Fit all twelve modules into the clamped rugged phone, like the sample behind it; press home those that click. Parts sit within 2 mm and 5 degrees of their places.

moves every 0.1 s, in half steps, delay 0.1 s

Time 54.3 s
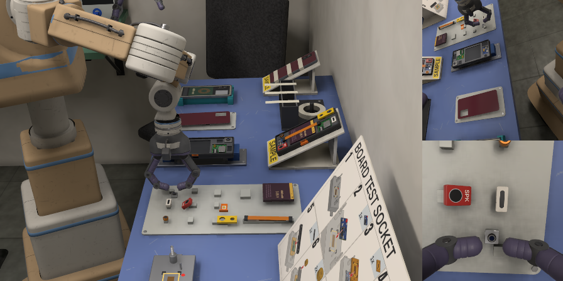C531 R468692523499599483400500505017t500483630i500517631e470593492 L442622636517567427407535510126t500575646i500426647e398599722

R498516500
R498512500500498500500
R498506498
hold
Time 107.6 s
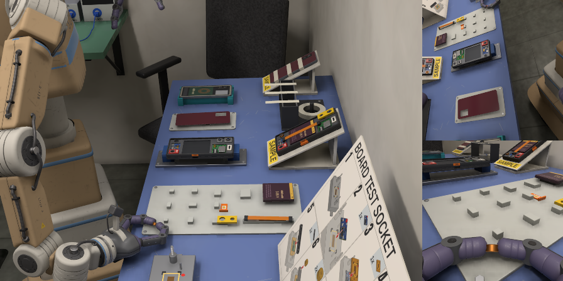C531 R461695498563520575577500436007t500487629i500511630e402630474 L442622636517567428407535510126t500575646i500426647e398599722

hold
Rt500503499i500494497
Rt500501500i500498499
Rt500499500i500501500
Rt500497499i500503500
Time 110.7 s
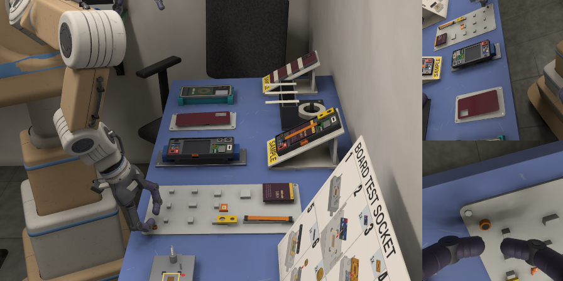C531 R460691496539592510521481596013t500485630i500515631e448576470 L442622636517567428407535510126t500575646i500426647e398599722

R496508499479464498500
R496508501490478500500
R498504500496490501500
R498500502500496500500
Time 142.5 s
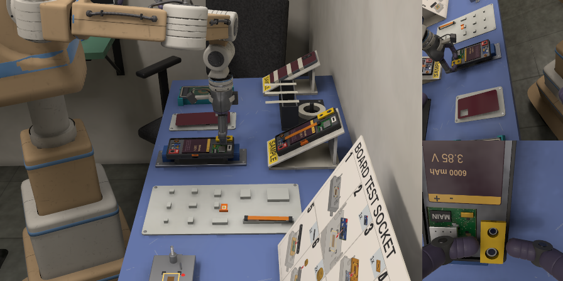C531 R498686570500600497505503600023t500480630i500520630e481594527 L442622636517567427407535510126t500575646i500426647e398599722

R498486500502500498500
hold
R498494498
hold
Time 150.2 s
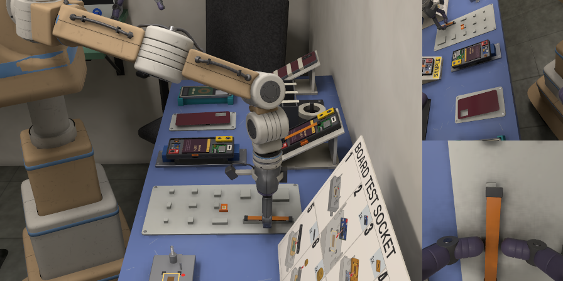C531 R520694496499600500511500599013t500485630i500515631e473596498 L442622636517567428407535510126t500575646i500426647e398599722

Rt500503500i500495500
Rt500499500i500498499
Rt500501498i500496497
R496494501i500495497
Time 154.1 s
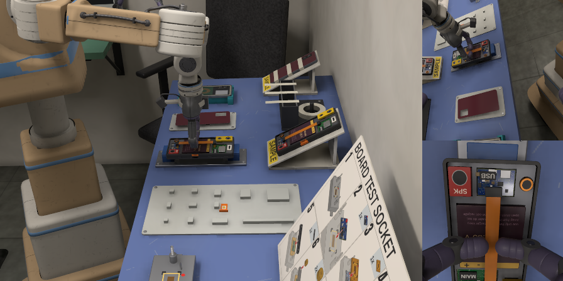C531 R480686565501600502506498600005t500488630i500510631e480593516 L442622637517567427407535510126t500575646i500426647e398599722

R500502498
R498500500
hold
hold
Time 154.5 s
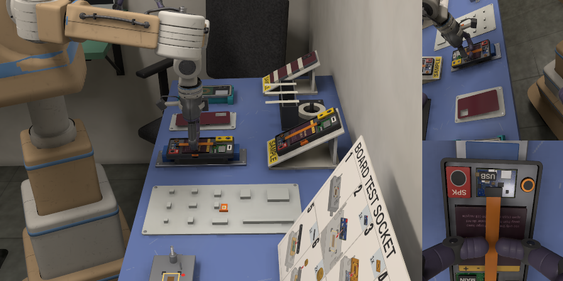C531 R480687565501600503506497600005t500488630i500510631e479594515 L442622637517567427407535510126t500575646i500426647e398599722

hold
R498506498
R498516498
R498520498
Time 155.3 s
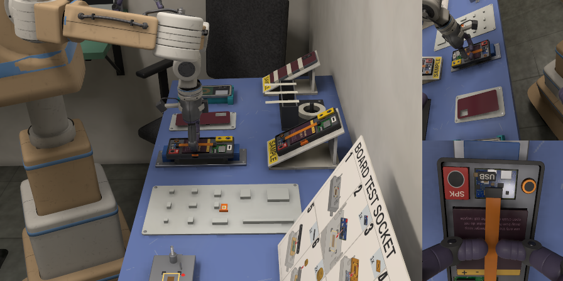C531 R480688565501600503506497600006t500488627i500510628e479595515 L442622637517567427407535510126t500575646i500426647e398599722

R500502498
R500498498
R500496498
R500496498
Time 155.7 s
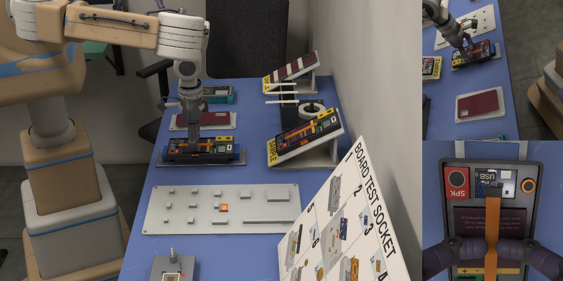C531 R480687565501600502506497600005t500488629i500510630e479595515 L442622637517567427407535510126t500575646i500426647e398599722

hold
Ri500494497
hold
Rt500502499i500495498
Rt500501499i500498499
Rt500499500i500501500
Rt500497500i500504500
Rt500494500i500506500
Rt500490501i500510500
Rt500491501i500507500
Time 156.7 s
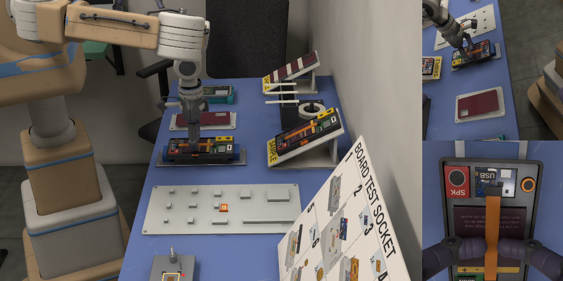C531 R480687565501600503506497600010t500486629i500513630e479594515 L442622637517567427407535510126t500575646i500426647e398599722

Rt500492501i500504500
hold
hold
hold
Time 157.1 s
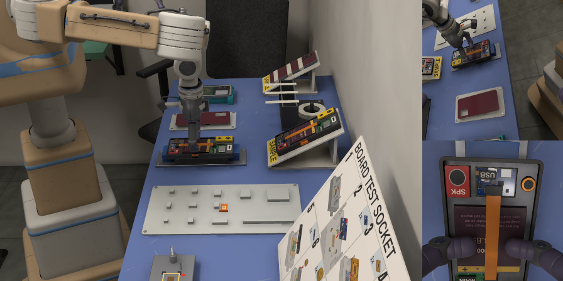C531 R480687565501600503506497600025t500477629i500519631e479594515 L442622636517567427407535510126t500575646i500426647e398599722

R498490498t500500501
R497482496500498500500
R501478485500488500500t500504500
R508480468500476500500t500504500
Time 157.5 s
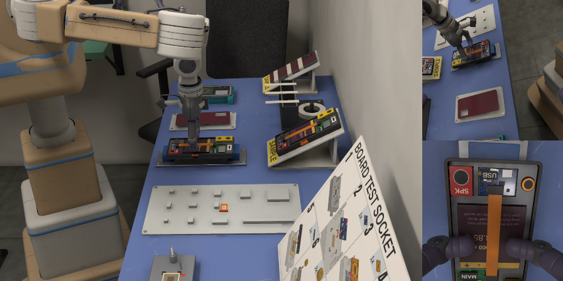C531 R480685564501600502504498600026t500476630i500519631e479593515 L442622636517567427407535510126t500575646i500426647e398599722

R515484440500456500500
R520488416500438498500e478476431
R526492397498422498500
R528496386498412498500
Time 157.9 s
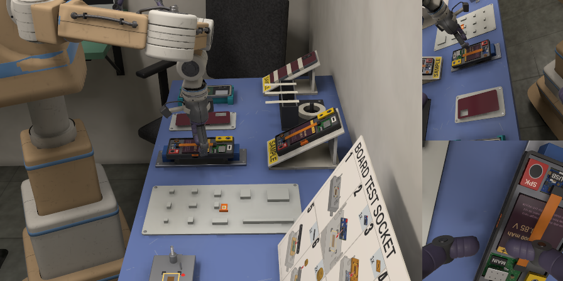C531 R484682550501600502469498595022t500480630i500519631e476589504 L442622636517567427407535510126t500575646i500426647e398599722

R530502382498408498500
R530508382498406498500
R528514386498410498500
R526518397497418496500
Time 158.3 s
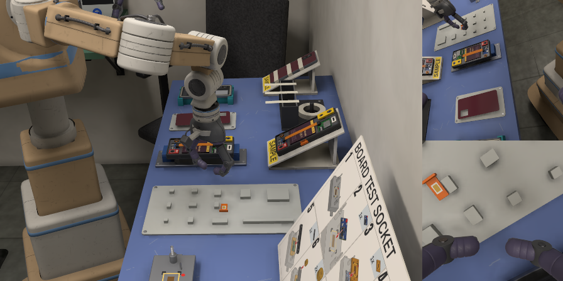C531 R491684525500600502417499556022t500480630i500519631e467587487 L442622636517567427407535510126t500575646i500426647e398599722

R522522414497432496500
R515528432498446498500
R509530453498462498500
R505530475498476498500
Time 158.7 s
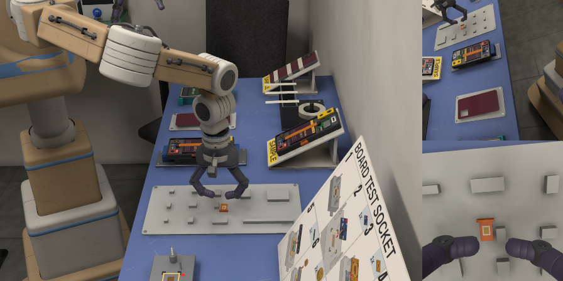C531 R495690508500600501401499514022t500480630i500519631e461588480 L442622636517567427407535510126t500575646i500426647e398599722

R502518489e508502509
hold
hold
hold
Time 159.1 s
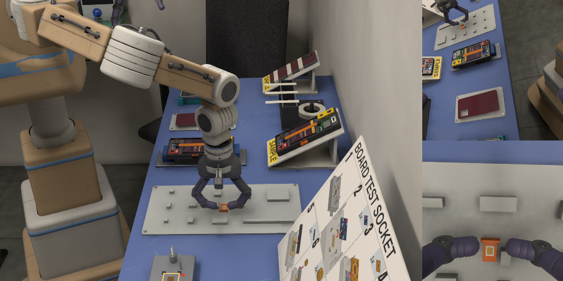C531 R496693506500600500400500507022t500480630i500519631e461589480 L442622636517567427407535510126t500575646i500426647e398599722

hold
hold
R496496503
R497496505
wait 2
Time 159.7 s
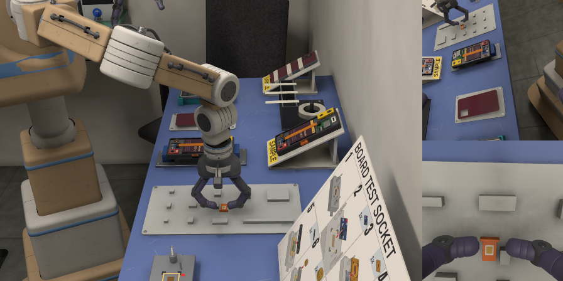C531 R496693506500600500400500507022t500480630i500519631e461589480 L442622636517567428407535510126t500575646i500426647e398599722

hold
R498502502500498500500
R500510502
R500512500
R498508500
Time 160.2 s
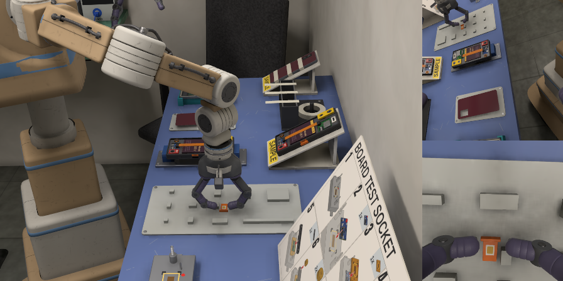C531 R496695506500600500400500506022t500480630i500519631e462590481 L442622636517567428407535510126t500575646i500426647e398599722

hold
hold
hold
Rt500504500i500495500
hold
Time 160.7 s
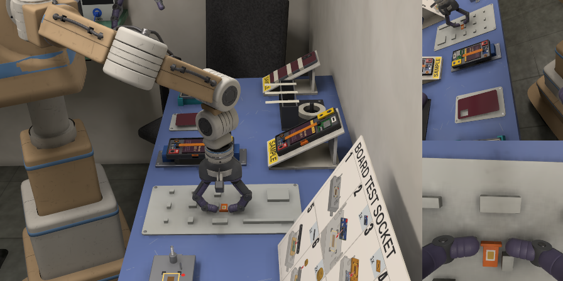C531 R496696506500600500400500506022t500480630i500519631e462591482 L442622636517567428407535510126t500575646i500426647e398599722

Rt500504500i500495500
Rt500503500i500495500
Rt500500499i500498499
Rt500501498i500495497
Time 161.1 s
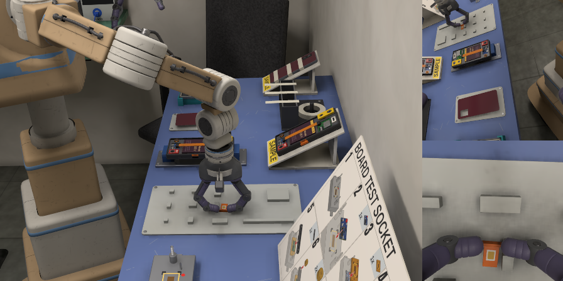C531 R496696506500600500400500506015t500484631i500515631e462590482 L442622636517567428407535510126t500575646i500426647e398599722

R498492500
R498482500t500504498i500494497
R494470509t500505498
R488464521i500493497
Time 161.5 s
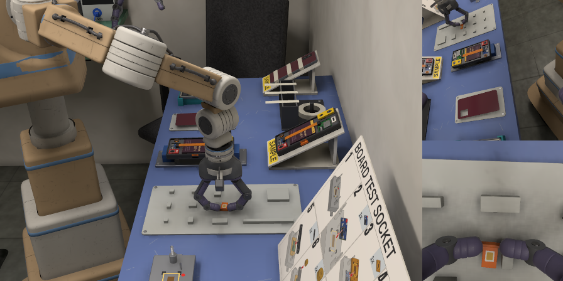C531 R496695506500600500400500506014t500483630i500514630e462590481 L442622636517567428407535510126t500575646i500426647e398599722

R479466539t500506497i500492496
R469470559
R462478577
R458484586
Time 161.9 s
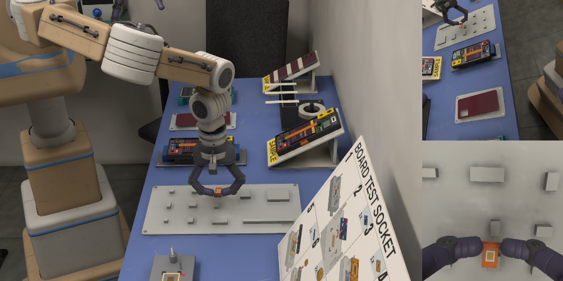C531 R492688514501600500400501506014t500483630i500514630e462588481 L442622636517567428407535510126t500575646i500426647e398599722

R457490590e538500547
R458496586500498502500e542498557
R461500579
R466504566
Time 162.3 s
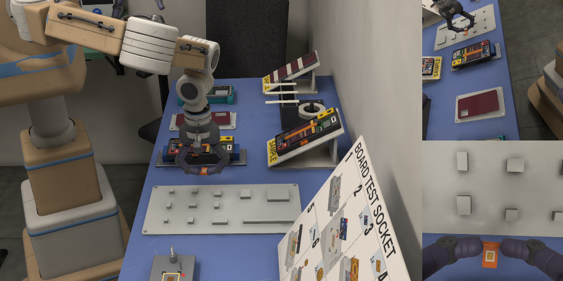C531 R484687532500600500400500506014t500483630i500514630e469588490 L442622636517567428407535510126t500575646i500426647e398599722

R473508550
R482510534
R490508520
R494504513
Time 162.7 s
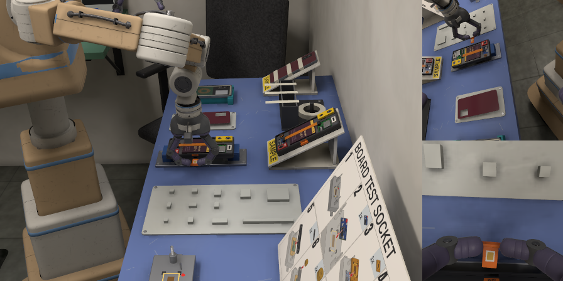C531 R479688543500600500400500506014t500483630i500514630e474590499 L442622636517567427407535510126t500575646i500426647e398599722

R498500509
hold
hold
hold
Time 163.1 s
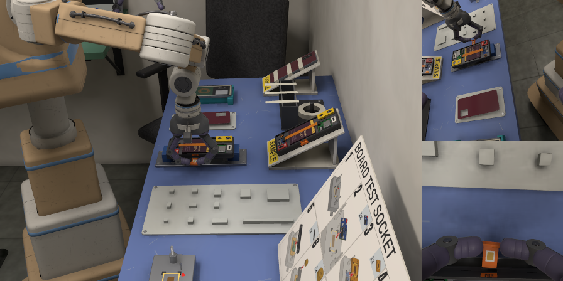C531 R479689546500600500400500506014t500483630i500514630e475590501 L442622636517567427407535510126t500575646i500426647e398599722

hold
hold
R498498498
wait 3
R500494498498494498500
R502492498495490497500
R500494502497492496500
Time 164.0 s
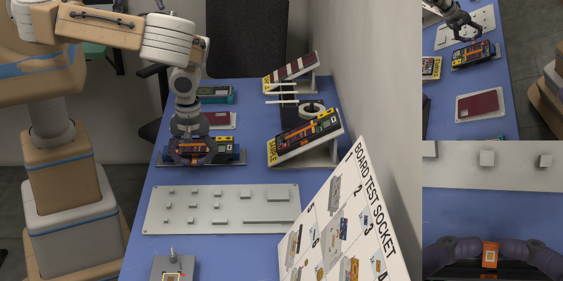C531 R479689545500600499400500504014t500483630i500514630e475590501 L442622636517567427407535510126t500575646i500426647e398599722

hold
hold
R498496500
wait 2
R496498503498500500500
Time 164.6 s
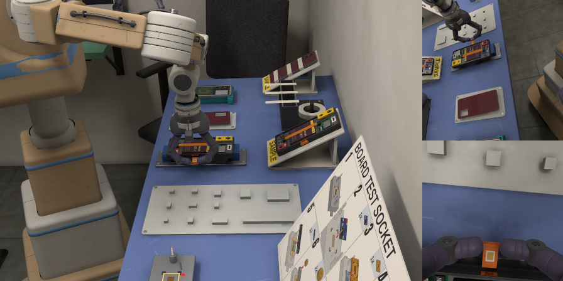C531 R479689545501600498400501500014t500483630i500514630e475590502 L442622636517567427407535510126t500575646i500426647e398599722

R497498507
R498498509
hold
R498496502
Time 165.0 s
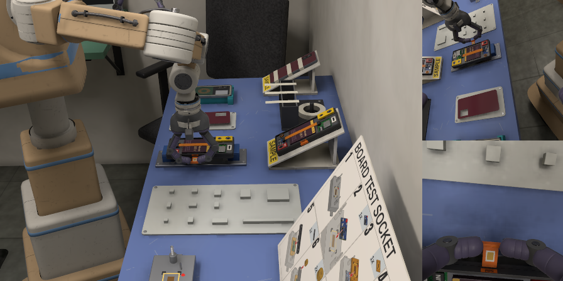C531 R479689547501600497400501500014t500483630i500514630e476590503 L442622636517567427407535510126t500575646i500426647e398599722

hold
hold
R498498500
R496498503
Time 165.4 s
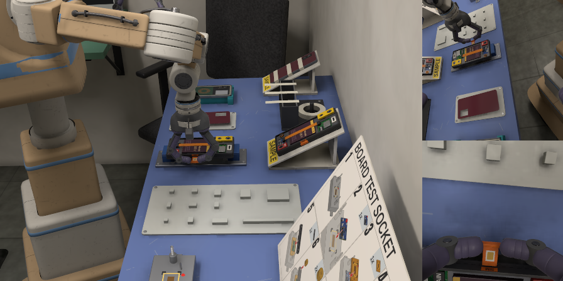C531 R479689547501600497400501500014t500483630i500514630e476590504 L442622636517567427407535510126t500575646i500426647e398599722

R497498507
R498496513
R499496516
R497498517
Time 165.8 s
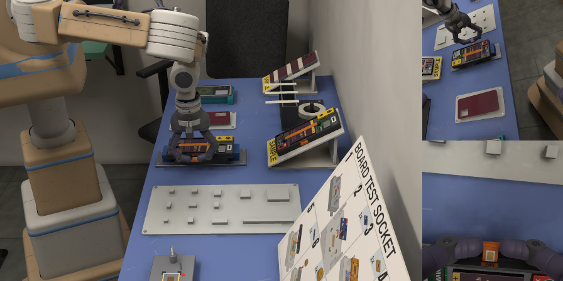C531 R479689549501600497400501500014t500483630i500514630e477590505 L442622636517567427407535510126t500575646i500426647e398599722

hold
hold
hold
Rt500503499i500496498
Rt500501500i500499500
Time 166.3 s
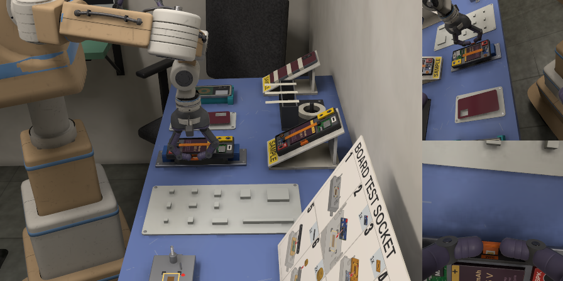C531 R479689550501600497400501500014t500483630i500514630e477590507 L442622636517567427407535510126t500575646i500426647e398599722

Rt500498500i500502500
Rt500496500i500504500
hold
Rt500498500i500503500
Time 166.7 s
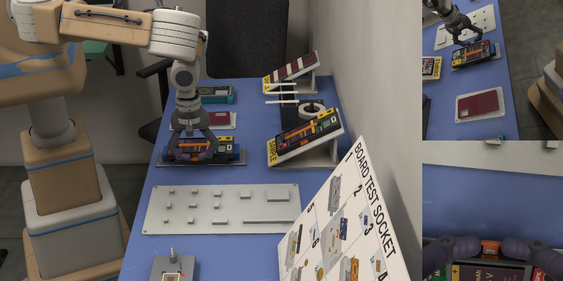C531 R479689550501600497400501500019t500481630i500516630e477590507 L442622636517567427407535510126t500575646i500426647e398599722

Ri500502500
Rt500501500
R499496494
R497496486
R488502482502502500500
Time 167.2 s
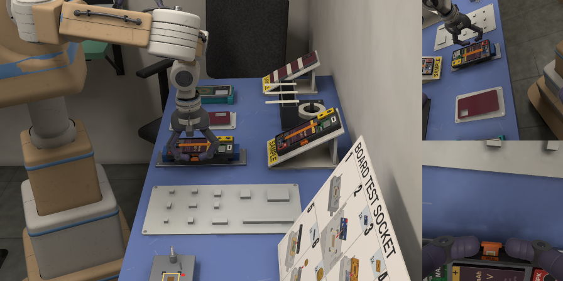C531 R479689550501600497400501500022t500480630i500519630e477590507 L442622636517567427407535510126t500575646i500426647e398599722

R477508486504506501500
R473510495504508501500
R478508502502506502500
R487504509
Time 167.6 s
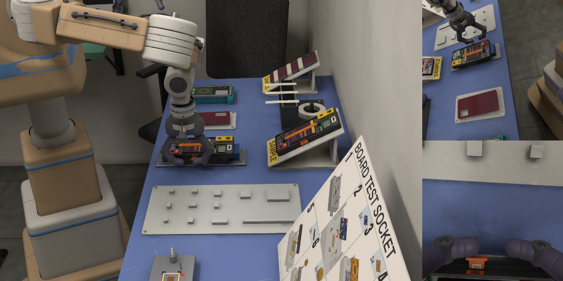C531 R475691547501600500400501504021t500481630i500519630e476592503 L442622636517567427407535510126t500575646i500426647e398599722

R493500514
R497496515
R499496516
R499496515
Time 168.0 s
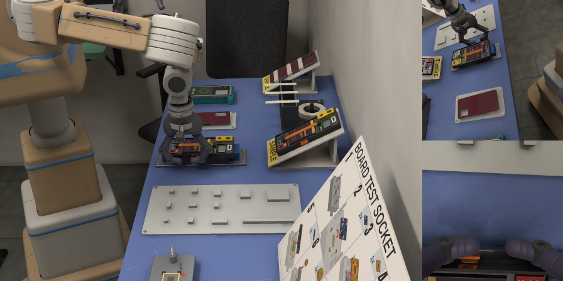C531 R474691550500600500400500505021t500481630i500519630e476593505 L442622636517567427407535510126t500575646i500426647e398599722

R498498511
R497498507
hold
R498496498
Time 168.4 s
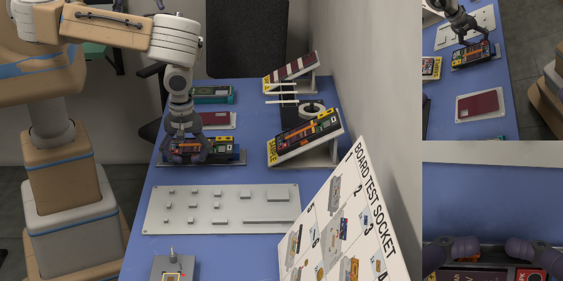C531 R474691552500600500400500505021t500481630i500519630e477593507 L442622636517567428407535510126t500575646i500426647e398599722

R498496488
R497498484
R498498488500500500500
hold
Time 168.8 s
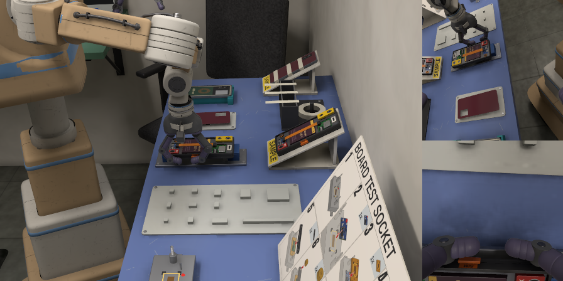C531 R474691550500600500400500505021t500481630i500519630e476593505 L442622636517567427407535510126t500575646i500426647e398599722

R498496498
hold
R499474504502500498500t500488501i500512500
R502434512503500495500t500484506i500524514e502458500
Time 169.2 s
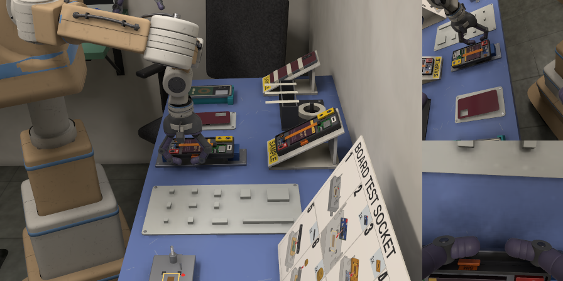C531 R474691549500600500400500505022t500480630i500519630e476593504 L442622636517567427407535510126t500575646i500426647e398599722

R506404521502500491500t500481512i500521514e505440507
R509396533504500489500t500485512i500515511e505432515
R509408537504500487500t500491508i500505504e506430521
R511420536504500487500e504432528
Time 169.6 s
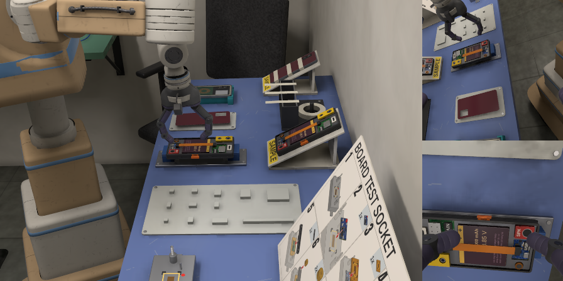C531 R476672555507600504400507505067t500459643i500542644e477582504 L442622636517567427407535510126t500575646i500426647e398599722

R508438531504500489500e501448524
R504460522503500493500e500468512
R502476512503500495500e498480511
hold
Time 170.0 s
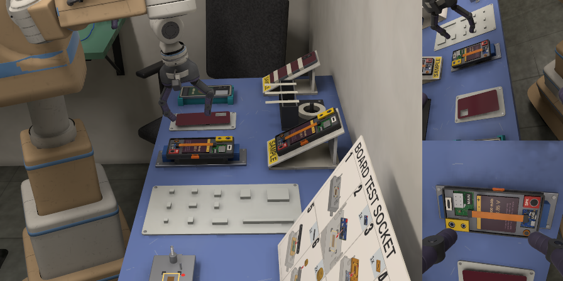C531 R479661560514599506401514506070t500457645i500543645e477571509 L442622637517567427407535510126t500575646i500426647e398599722

R498496500
hold
hold
hold
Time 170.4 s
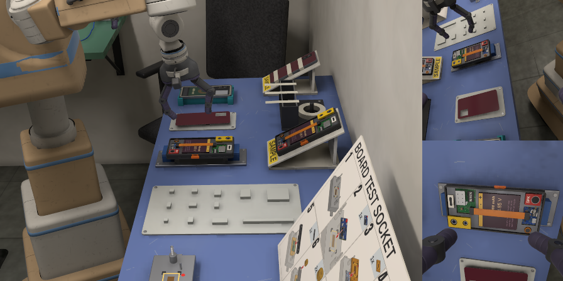C531 R479660561515599506401514506070t500457645i500543645e476569509 L442622636517567427407535510126t500575646i500426647e398599722

hold
hold
hold
hold
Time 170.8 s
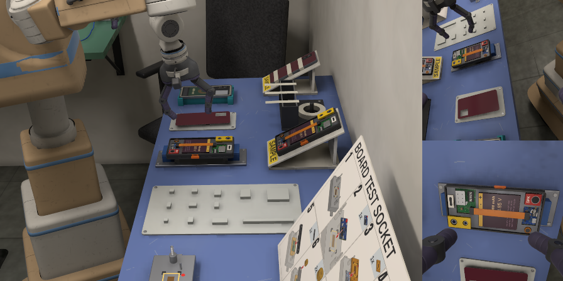C531 R479660561515599506401514506070t500457645i500543645e476569509 L442622636517567427407535510126t500575646i500426647e398599722

done
